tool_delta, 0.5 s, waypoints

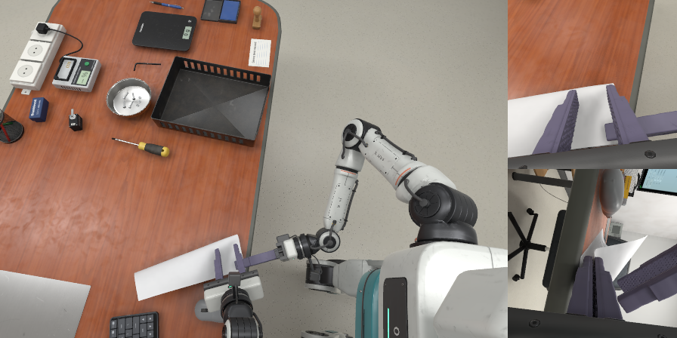R -34 928 58, -96 16 -25, -15 -99 -4, 2. L -66 872 87, -18 71 68, 97 0 25, 40. Camera 1683, 1 94 35, 100 -1 0

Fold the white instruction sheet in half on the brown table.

R500495500502500500499 L490496563500500500500
